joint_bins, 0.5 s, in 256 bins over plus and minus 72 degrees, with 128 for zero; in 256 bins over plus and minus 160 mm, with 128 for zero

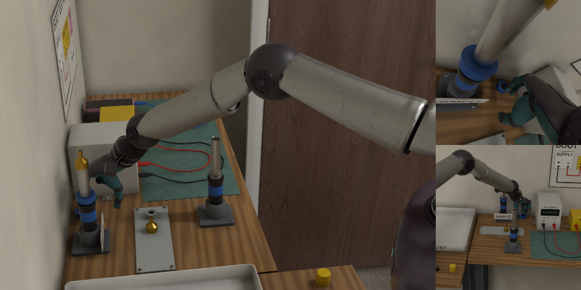R joints 4 79 -3 44 15 19 -24, 813 -46 46, 3 -8 -100, 99 10 2, 48, tips 15 15 124, 24 78 125, 6 78 125, -10 40 66, -21 39 59. Torso joints 763. Camera 114 805 779, 38 -79 -48, -90 -44 1

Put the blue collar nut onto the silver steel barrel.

132 131 140 132 116 105 104 128 128 128 128 128 128 128 128 128 128 128 128 128 128 128 128 128
